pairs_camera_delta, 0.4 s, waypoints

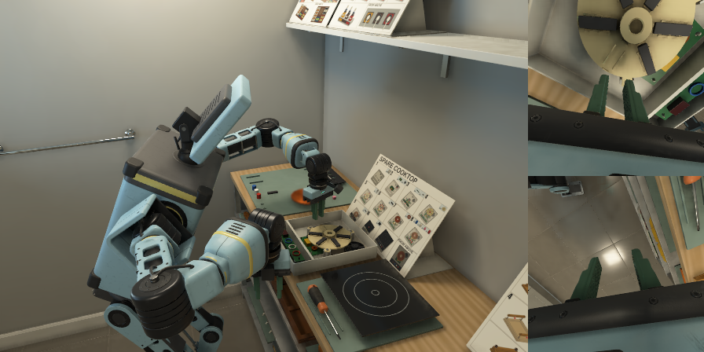R 12 304 1027, 3 90 43, 100 -4 0, 44. L 204 147 1490, 5 91 42, -79 29 -54, 22. Base. Camera 855, -4 -91 -42

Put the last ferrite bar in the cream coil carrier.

R: position x=+0 y=+0 z=+0 rotation rx=-0.1 ry=+0.0 rz=+0.0 | L: position x=-61 y=-55 z=+127 rotation rx=-1.4 ry=-23.3 rz=-10.3 | base forward=+0 left=+0 turn_left=+0.0
